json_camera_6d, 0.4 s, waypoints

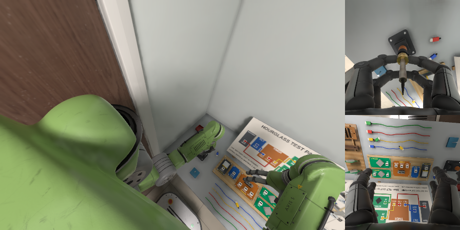R 397 317 512, 0 64 77, -75 -51 43, 126, tips 18 -74 147, 18 74 147, -18 74 147, -18 -74 147. L 207 235 779, 0 64 77, 96 -21 18, 13, tips 18 14 130, 18 -15 130, -18 -5 130, -18 5 130. Base. Camera 832, 0 -64 -77
{"right": {"position": [0.397, 0.317, 0.512], "rotation": [-0.664, 0.574, -0.480, -0.748, -0.509, 0.426], "gripper": 0.126, "thumb": [0.018, -0.074, 0.147], "index": [0.018, 0.074, 0.147], "middle": [-0.018, 0.074, 0.147], "ring": [-0.018, -0.074, 0.147]}, "left": {"position": [0.207, 0.235, 0.779], "rotation": [-0.279, -0.740, 0.612, 0.960, -0.214, 0.178], "gripper": 0.013, "thumb": [0.018, 0.014, 0.130], "index": [0.018, -0.015, 0.130], "middle": [-0.018, -0.005, 0.130], "ring": [-0.018, 0.005, 0.130]}, "base": [0.000, 0.000, 0.000]}

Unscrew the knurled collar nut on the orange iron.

{"right": {"position": [0.397, 0.317, 0.512], "rotation": [-0.664, 0.574, -0.480, -0.748, -0.508, 0.427], "gripper": 0.126, "thumb": [0.018, -0.074, 0.147], "index": [0.018, 0.074, 0.147], "middle": [-0.018, 0.074, 0.147], "ring": [-0.018, -0.074, 0.147]}, "left": {"position": [0.217, 0.226, 0.786], "rotation": [-0.928, -0.284, 0.241, 0.373, -0.713, 0.593], "gripper": 0.000, "thumb": [0.018, -0.002, 0.119], "index": [0.018, 0.009, 0.114], "middle": [-0.018, 0.018, 0.112], "ring": [-0.018, -0.019, 0.112]}, "base": [0.000, 0.000, 0.000]}
